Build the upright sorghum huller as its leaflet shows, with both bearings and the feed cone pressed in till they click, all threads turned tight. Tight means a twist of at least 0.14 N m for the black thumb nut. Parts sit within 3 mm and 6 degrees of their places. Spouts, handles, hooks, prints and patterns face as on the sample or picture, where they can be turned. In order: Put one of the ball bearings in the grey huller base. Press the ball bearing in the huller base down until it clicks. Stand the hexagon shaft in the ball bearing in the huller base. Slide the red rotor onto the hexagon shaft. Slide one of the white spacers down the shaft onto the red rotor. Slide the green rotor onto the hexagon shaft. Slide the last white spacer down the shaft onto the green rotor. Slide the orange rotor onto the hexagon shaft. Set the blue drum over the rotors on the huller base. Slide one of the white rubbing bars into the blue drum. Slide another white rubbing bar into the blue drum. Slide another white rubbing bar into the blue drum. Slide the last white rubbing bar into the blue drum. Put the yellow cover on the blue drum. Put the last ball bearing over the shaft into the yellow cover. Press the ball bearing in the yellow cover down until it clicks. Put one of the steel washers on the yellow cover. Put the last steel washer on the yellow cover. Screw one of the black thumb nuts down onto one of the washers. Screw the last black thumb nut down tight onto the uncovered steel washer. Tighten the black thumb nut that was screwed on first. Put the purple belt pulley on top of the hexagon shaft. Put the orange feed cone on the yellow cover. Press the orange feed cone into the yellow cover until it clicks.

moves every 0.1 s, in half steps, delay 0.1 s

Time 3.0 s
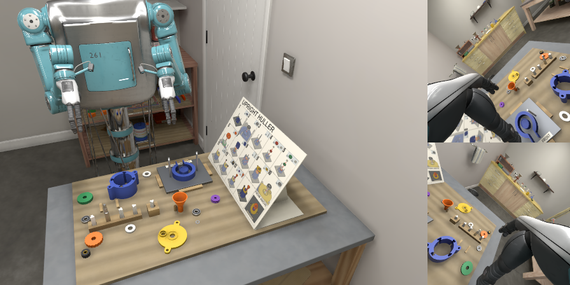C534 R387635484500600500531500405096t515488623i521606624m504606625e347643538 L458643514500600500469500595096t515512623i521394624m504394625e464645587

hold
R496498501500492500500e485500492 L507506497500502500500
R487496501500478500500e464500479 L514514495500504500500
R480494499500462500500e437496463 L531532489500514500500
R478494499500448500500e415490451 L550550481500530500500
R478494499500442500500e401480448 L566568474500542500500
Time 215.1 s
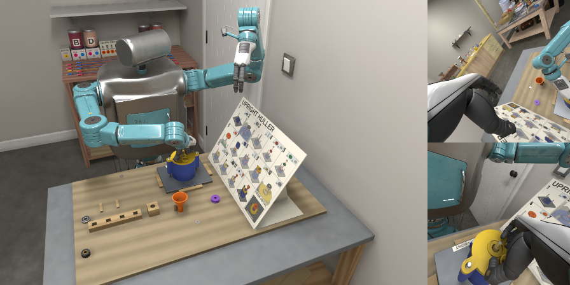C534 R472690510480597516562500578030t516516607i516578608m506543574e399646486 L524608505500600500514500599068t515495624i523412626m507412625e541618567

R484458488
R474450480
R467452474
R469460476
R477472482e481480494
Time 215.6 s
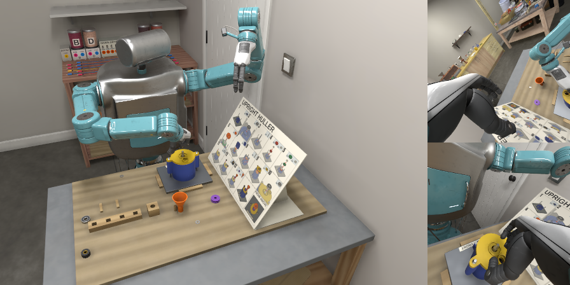C534 R466679506480597516562500578030t516516607i516578608m506543574e394641484 L524608505500600500514500599068t515495624i523412626m507412625e541618567

R488484491
hold
hold
hold
Rt500500501i500501502m500500501
Rt501496508i500507510m499501512
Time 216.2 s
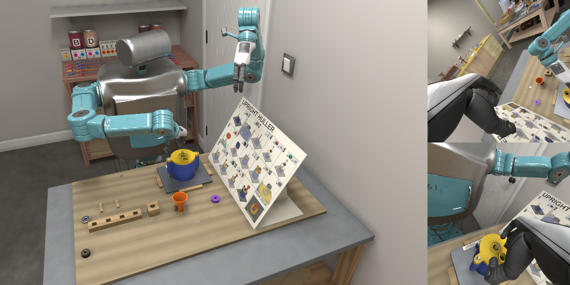C534 R464676504480597516562500578030t516516607i516578608m506543574e391638483 L524608505500600500514500599068t515495624i523412626m507412625e541618567

Rt502487515i502517516m498513534
Rt499478515i504523513m499544547
Rt498479508i506518506m501558537
Rt501486501i506508501m502548516
Rt500493499i504503500m502526502
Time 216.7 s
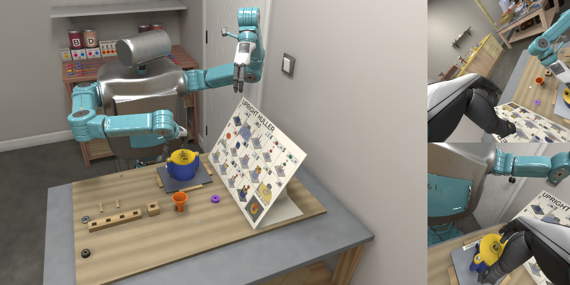C534 R464676504480597516562500578090t515493624i521605624m505590626e392639483 L524608505500600500514500599068t515495624i523412626m507412625e541618567

hold
hold
hold
R493494494t499509501i500494501m500495500
R483492486t499511502i500489501m500489500
R460504468499502498500t499514501i500489500m500489500
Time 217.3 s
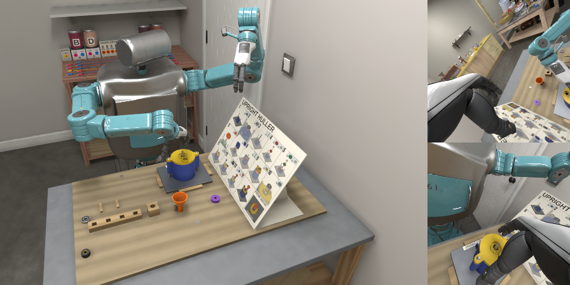C534 R463676504480597516562500578096t516490624i523603625m507605626e391638483 L524608505500600500514500599068t515495624i523412626m507412625e541618567

R441520453499504496500t500512500m500489500
R423532443497504495500t500509500i501493499m500489500e416518482
R414536437495506495500t500510500i501489500m500489500e407516486
R413538434494506492500t500504500i500489500m500489500e405518492
R411540434494506492500t500503500i500496500m500495500e410522498
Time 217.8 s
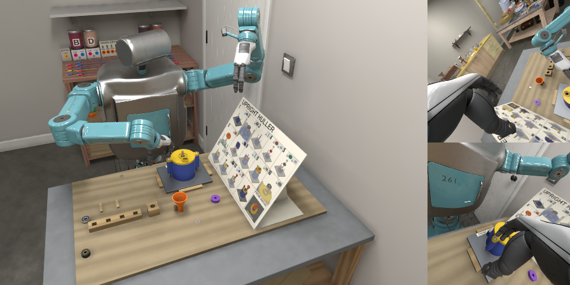C534 R448681492484598514565500576063t515508625i524586626m507587626e374642480 L524608505500600500514500599068t515495624i523412626m507412625e541618567

R411540434493506494500t500502500i500497500m500496500e413522504
R411540434493506494500e420520508
R413540434493506494500t500503500e425518513
R413540434493506494500t500501500m500498500e433516515
R413538434493506494500t500505499i500497499m500496499e441516517
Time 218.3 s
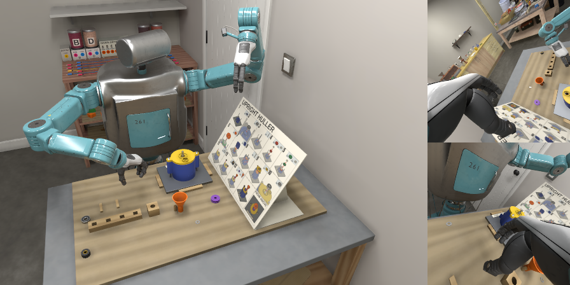C534 R425691474491599509569500572052t515512625i524580626m507580626e351647481 L524608505500600500514500599068t515495624i523412626m507412625e541618567

R413538434494506492500t500501500i500499500m500499500e444516518
R413540434492506492500m500501500e451514517
R413540434491506494500t500499500i500501500e459514517
R418536438493506496500e473512512
R426532446495504497500e484510509
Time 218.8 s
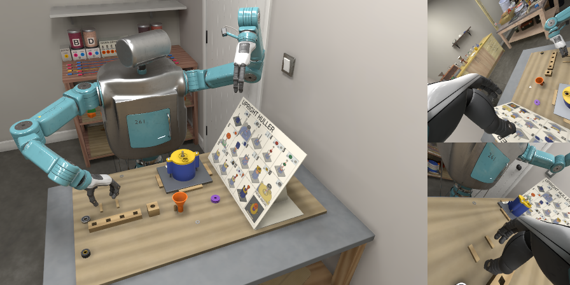C534 R402702457499600503573499568049t515514625i524578625m507579626e337651486 L524608505500600500514500599068t515495624i523412626m507412625e541618567

R446526459e495506503
R465516473
R481510485
R492504492
R497502497
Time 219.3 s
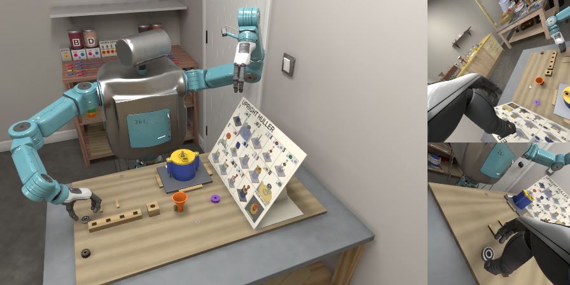C534 R389707448500600500574499567049t515514624i524579625m507579626e336653487 L524608505500600500514500599068t515495624i523412626m507412625e541618567

hold
R500500500
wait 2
R500508500t500505500i500495500m500495500
R500516500
R500522500t500501500i499500500m500499500
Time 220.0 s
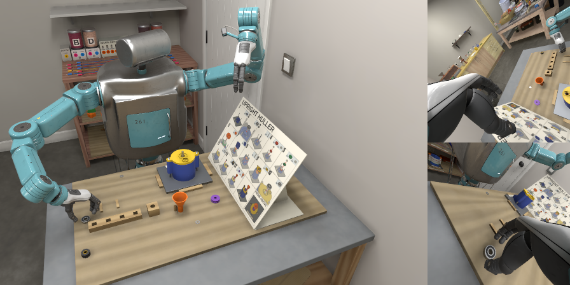C534 R388709447500600500574500567045t515516624i524576625m506577626e336654487 L524608505500600500514500599068t515495624i523412626m507412625e541618567

R500522500t500505499i500498500m500498499
R500518502t500502500m500499500
R500510500t500503500i500498500m500498500
R500504500t500507499i500497500m500495499
Rt500499500i500500501m500499500
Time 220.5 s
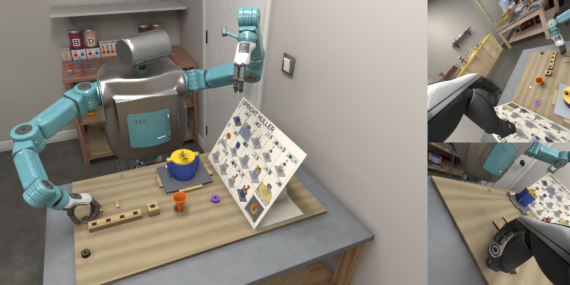C534 R388713447500600500574500567038t515521624i524574625m506574625e336656487 L524608505500600500514500599068t515495624i523412626m507412625e541618567

Rt500498500m500501500
Ri500501500
hold
Rt500504500i500494499m500495500
Ri500495500m500495500
Rm500495500
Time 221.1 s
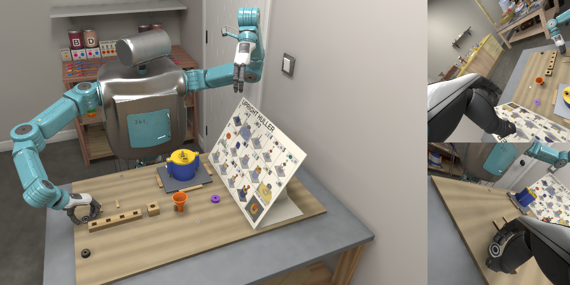C534 R388713447500600500574500567037t515520624i524572625m506573625e336656487 L524608505500600500514500599068t515495624i523412626m507412625e541618567

Rt500504500i500496500m500495500
Rt500504500i500495500m500495500
Rt500504500i500495500m500495500
Rt500501500i499500500m500499500
Rt500505499i500499499m500499499
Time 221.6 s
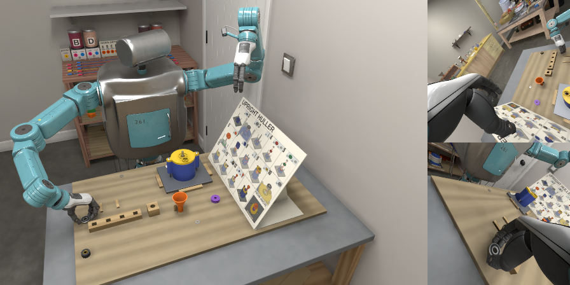C534 R388713447500600500574500567026t515524625i524565626m507566626e336656487 L524608505500600500514500599068t515495624i523412626m507412625e541618567

Rt501509498i500497499m500497498
Rt501511498i500495499m500495498
hold
Rt500511498i499495499m500494499
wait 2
Rm499495498
R500500500
R502488500
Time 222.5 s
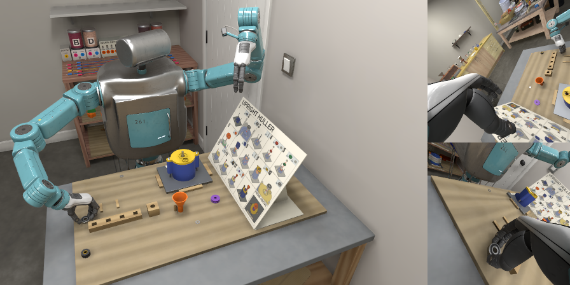C534 R388713447500600500574500567025t515525624i524564625m507565626e336656487 L524608505500600500514500599068t515495624i523412626m507412625e541618567

R505474503
R523458518
R545448535500502500500
R568448551500504500500
R580456562500506500500e500480498
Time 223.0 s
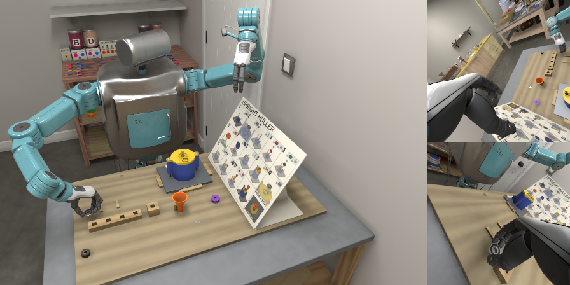C534 R393705451500600500574500567025t515525624i524564625m506565625e335653487 L524608505500600500514500599068t515495624i523412626m507412625e541618567

R587462568500506498500e510482494
R587464568500506498500e516486491
R589464568502506499500e526488487
R589464568502506500500e534486485
R589464568500506500500e541484485
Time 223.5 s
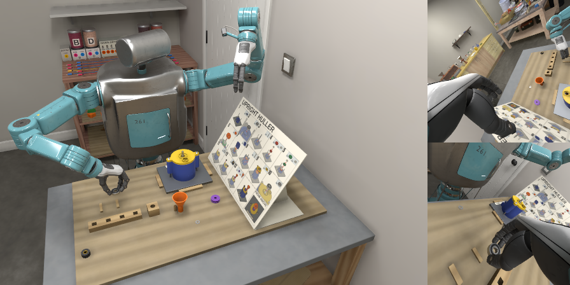C534 R415695468500600500578500563025t515525624i524565625m506565625e338649485 L524608505500600500514500599068t515495624i523412626m507412625e541618567

R589464568500506498500e547482484
R587466568500506498500e553480484
R587466568502506499500e559478485
R587466568500506498500
R589464568500506500500
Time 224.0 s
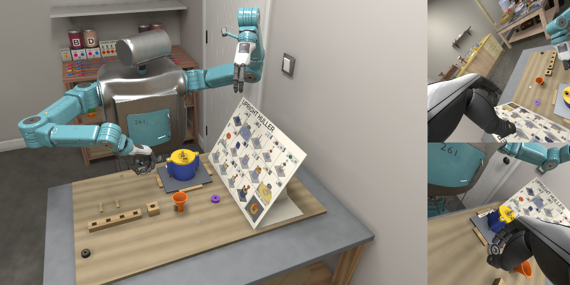C534 R438686485500600500581500558025t515525624i524565625m506565625e351644481 L524608505500600500514500599068t515495624i523412626m507412625e541618567

R589464568500506500500
R587464566500506498500e580466500
R583468565500506498500e577464506
R577470559
R559476545500502500500
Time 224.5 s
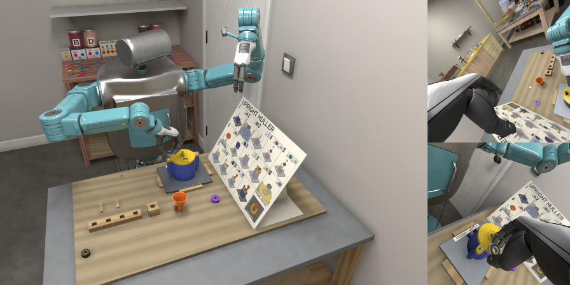C534 R461677503500600500584500554025t515525624i524565625m506565625e372636480 L524608505500600500514500599068t515495624i523412626m507412625e541618567

R540482530
R521490517
R508496508
R503498503500500498500
hold
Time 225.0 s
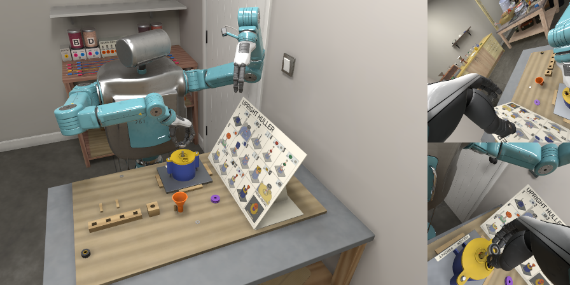C534 R471673510500600500585500553025t515525624i524565625m506565625e383632482 L524608505500600500514500599068t515495624i523412626m507412625e541618567

R500500500
hold
hold
R500514500
R500526500
R498532501
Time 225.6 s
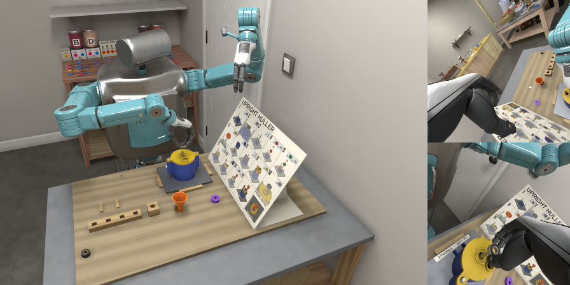C534 R471674510500600500585500553025t515525624i524565625m506565625e383633482 L524608505500600500514500599068t515495624i523412626m507412625e541618567

R500528502
R500518502
hold
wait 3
R500500498
R500502498
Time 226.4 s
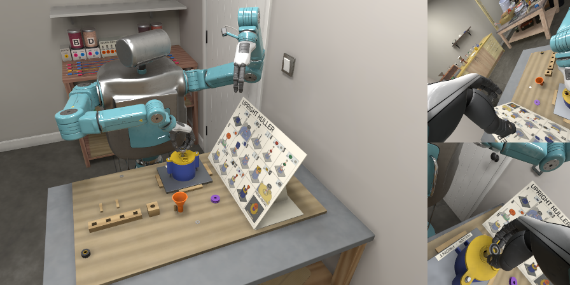C534 R471679511500600500585500553025t515525624i524565625m506565625e382636481 L524608505500600500514500599068t515495624i523412626m507412625e541618567

R500504500
R500506500
R500506500
R500506500
R500508500e498496500
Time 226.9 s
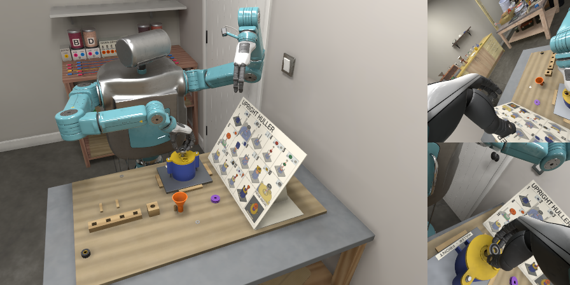C534 R471680510500600500585500553025t515525624i524565625m506565625e382637481 L524608505500600500514500599068t515495624i523412626m507412625e541618567

R500510502
R500510502
R500512500
R500512500
R500512500
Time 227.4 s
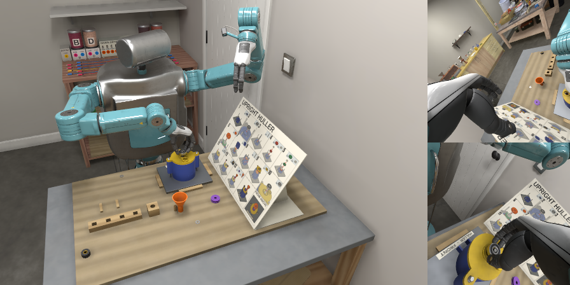C534 R471683511500600500585500553025t515525624i524565625m506565625e382637481 L524608505500600500514500599068t515495624i523412626m507412625e541618567

R500510500
R500508500
R500508500
hold
hold
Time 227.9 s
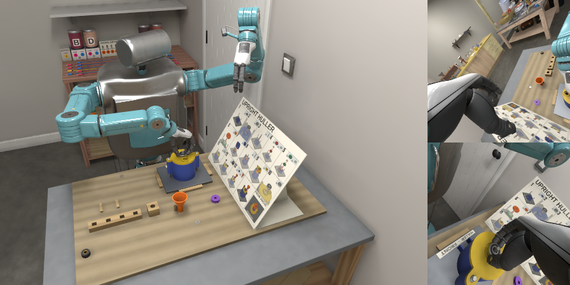C534 R471685511500600500585500553025t515525624i524564625m506565625e382639481 L524608505500600500514500599068t515495624i523412626m507412625e541618567

hold
Rt500505499i499497499m500498499
Rt500501500i500499500m500500501
Rt500499500i500501500m500501500
Rt500499500i500502500m500502500
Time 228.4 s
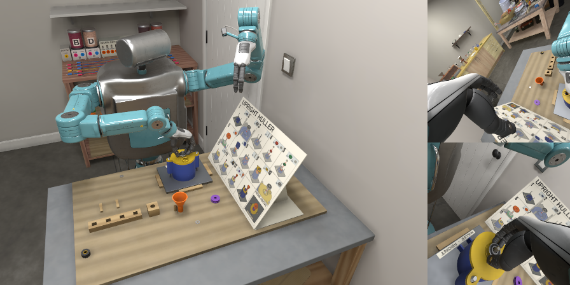C534 R471685511500600500585499553026t515524625i524565626m506565625e382639481 L524608505500600500514500599068t515495624i523412626m507412625e541618567

Rt500498500i500503500m500503500
R500502500t500498500i500503500m500504501
Rt500495500i500507500m500508501
Rt500497500m500509501
Rt500499500
